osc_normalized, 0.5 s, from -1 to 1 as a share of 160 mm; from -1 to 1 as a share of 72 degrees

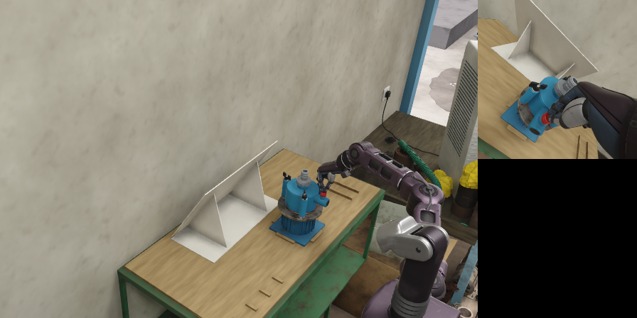R 511 -542 227, 0 0 -100, 100 1 0, 0, tips 13 34 105, 20 43 106, 6 43 106, -8 33 56, -18 32 50. Base. Camera -85 769 1238, 49 -68 -54, -79 -61 5

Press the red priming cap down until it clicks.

[-0.003, 0.002, -0.045, 0.000, 0.000, 0.000, 1.00, 0.004, 0.044, -0.013, -0.005, -0.029, -0.010, -0.002, -0.035, -0.014, 0.000, 0.000, -0.030, 0.005, 0.005, -0.024, 0.000, 0.000, 0.000]
